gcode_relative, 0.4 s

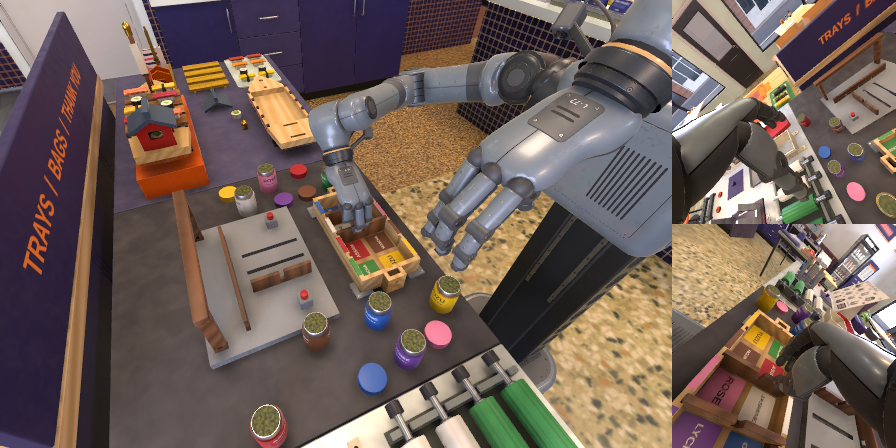R 462 -224 84, 0 5 -100, 5 100 5, 13, tips 16 32 123, 25 61 124, 6 62 124, -13 42 58. L 482 71 376, 0 0 -100, -100 0 0, 96, tips 17 13 122, 29 -106 123, 6 -107 125, -18 -107 121. Base. Camera 725 222 620, -30 -62 -73, -91 43 1

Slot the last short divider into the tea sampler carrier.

T1 G91 G1 X86.8 Y17.1 Z10.0 A-1.5 B-0.4 C0.9 S28.2
T1 M100 (thumb) -0.1 0.1 1.1
T1 M100 (index) 0.0 1.0 0.1
T1 M100 (middle) 0.0 1.2 0.3
T1 M100 (ring) 0.1 -1.9 3.9
